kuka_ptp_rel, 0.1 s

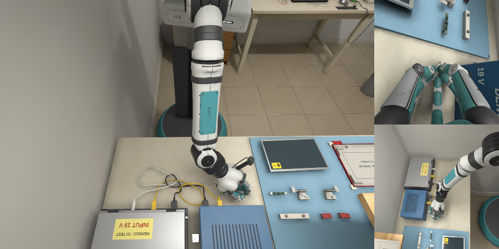R joints -13 80 71 -102 -38 153, 658 296 820, 12 65 -75, 89 -40 -20, 13, tips 0 -14 147, 14 -5 147, 9 12 147, -6 13 147, -12 -7 147. Torso joints 860. Base. Camera 878 131 1525, -55 -11 -82, -20 98 0

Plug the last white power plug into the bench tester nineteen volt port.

GRIP(0.0)
SET_thumb({thumb_x 0.0, thumb_y -1.1, thumb_z -0.9})
SET_middle({middle_x -0.1, middle_y -0.1, middle_z -0.9})
SET_ring({ring_x -0.1, ring_y 0.5, ring_z -1.7})
SET_little({little_x 7.3, little_y 2.4, little_z -0.6})
